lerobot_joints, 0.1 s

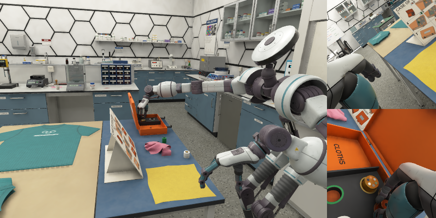R joints 96 61 -72 39 121 -69 -77, 778 -725 845, 0 0 -100, 73 69 0, 13, tips 23 41 153, 31 74 154, 6 76 154. L joints 16 61 23 129 58 -68 18, 590 442 970, 18 -3 -98, -97 14 -18, 119, tips 22 14 152, 30 -130 154, 6 -130 154. Torso joints 424. Base. Camera 931 1057 1445, -18 -94 -28, -98 18 3
{"right_j1.pos": 96.5, "right_j2.pos": 61.1, "right_j3.pos": -71.7, "right_j4.pos": 38.9, "right_j5.pos": 120.9, "right_j6.pos": -69.0, "right_j7.pos": -76.7, "right_grip.pos": 11, "right_thumb_x.pos": 22.9, "right_thumb_y.pos": 41.2, "right_thumb_z.pos": 152.6, "right_index_x.pos": 30.7, "right_index_y.pos": 73.6, "right_index_z.pos": 154.0, "right_middle_x.pos": 6.0, "right_middle_y.pos": 75.9, "right_middle_z.pos": 154.1, "left_j1.pos": 15.7, "left_j2.pos": 60.8, "left_j3.pos": 22.8, "left_j4.pos": 129.2, "left_j5.pos": 57.8, "left_j6.pos": -68.3, "left_j7.pos": 17.8, "left_grip.pos": 100, "left_thumb_x.pos": 21.6, "left_thumb_y.pos": 13.6, "left_thumb_z.pos": 151.9, "left_index_x.pos": 29.9, "left_index_y.pos": -129.6, "left_index_z.pos": 153.6, "left_middle_x.pos": 5.8, "left_middle_y.pos": -130.1, "left_middle_z.pos": 154.5, "t1.pos": 423.7, "forward.pos": 0.0, "left.pos": 0.0, "turn_left.pos": 0.0}

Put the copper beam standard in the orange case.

{"right_j1.pos": 96.2, "right_j2.pos": 60.8, "right_j3.pos": -71.6, "right_j4.pos": 38.4, "right_j5.pos": 121.0, "right_j6.pos": -69.0, "right_j7.pos": -77.1, "right_grip.pos": 0, "right_thumb_x.pos": 26.2, "right_thumb_y.pos": 66.1, "right_thumb_z.pos": 143.5, "right_index_x.pos": 29.7, "right_index_y.pos": 58.0, "right_index_z.pos": 148.2, "right_middle_x.pos": 6.9, "right_middle_y.pos": 66.1, "right_middle_z.pos": 150.2, "left_j1.pos": 15.8, "left_j2.pos": 60.8, "left_j3.pos": 22.7, "left_j4.pos": 129.2, "left_j5.pos": 57.7, "left_j6.pos": -68.3, "left_j7.pos": 17.8, "left_grip.pos": 100, "left_thumb_x.pos": 21.6, "left_thumb_y.pos": 13.6, "left_thumb_z.pos": 151.9, "left_index_x.pos": 29.9, "left_index_y.pos": -129.6, "left_index_z.pos": 153.6, "left_middle_x.pos": 5.8, "left_middle_y.pos": -130.1, "left_middle_z.pos": 154.5, "t1.pos": 423.7, "forward.pos": 0.0, "left.pos": 0.0, "turn_left.pos": 0.0}
